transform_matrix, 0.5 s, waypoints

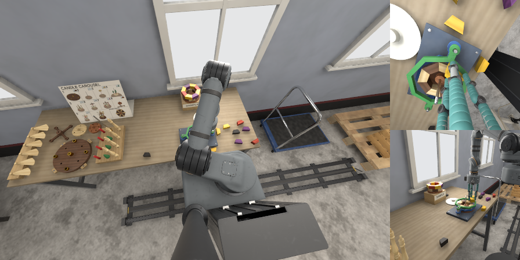R 391 12 98, 0 0 -100, -38 -92 0, 40. Base. Camera 3 159 940, 46 -7 -89, -16 -99 0
matrix: 0.924 -0.382 -0.003 0.391 -0.382 -0.924 0.004 0.012 -0.005 -0.003 -1.000 0.098; gripper: 0.040
base: 0.000 0.000 0.000

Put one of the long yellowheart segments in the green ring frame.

matrix: 0.924 -0.382 -0.002 0.391 -0.382 -0.924 0.003 0.011 -0.003 -0.002 -1.000 0.091; gripper: 0.031
